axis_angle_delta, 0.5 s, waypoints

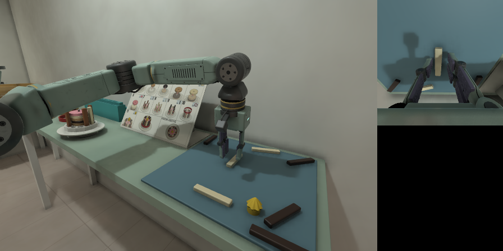R 578 -432 52, 20 -4 -98, 24 97 0, 34. Base. Camera 82 -474 295, 89 33 -32, 35 -94 2

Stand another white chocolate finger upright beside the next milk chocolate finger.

position: 0.0 -0.4 -2.2; rotation: -0.16 -0.02 -0.99 2.3
base: 0.0 0.0 0.0
